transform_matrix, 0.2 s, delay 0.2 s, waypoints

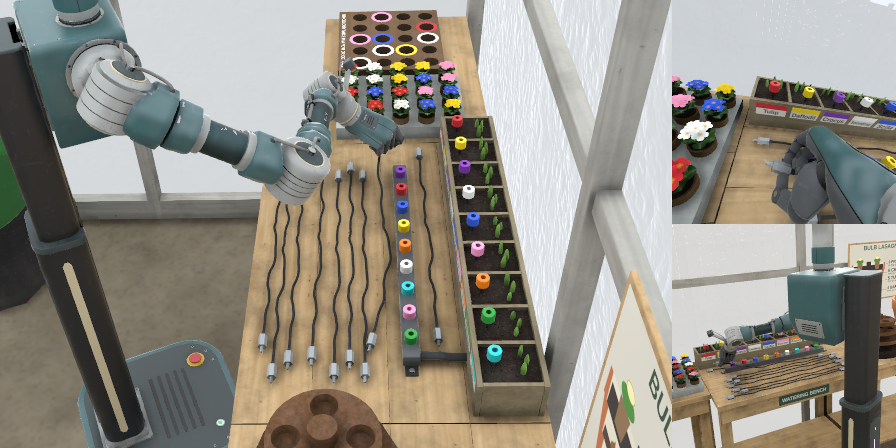R 639 14 59, 27 28 -92, 71 -71 -1, 2, tips 18 34 106, 19 59 107, 7 44 64, -10 41 57, -21 41 51. Base. Camera -40 -1353 1192, 28 69 -67, 92 -40 -3
matrix: 0.653 0.708 0.269 0.639 0.650 -0.706 0.282 0.014 0.389 -0.009 -0.921 0.059; gripper: 0.002; thumb: 0.018 0.034 0.106; index: 0.019 0.059 0.107; middle: 0.007 0.044 0.064; ring: -0.010 0.041 0.057; little: -0.021 0.041 0.051
base: 0.000 0.000 0.000

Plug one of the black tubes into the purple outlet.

matrix: 0.653 0.708 0.268 0.639 0.650 -0.706 0.281 0.014 0.389 -0.010 -0.921 0.058; gripper: 0.000; thumb: 0.019 0.041 0.102; index: 0.020 0.051 0.103; middle: 0.007 0.044 0.063; little: -0.021 0.041 0.052
base: -0.001 0.000 -0.001
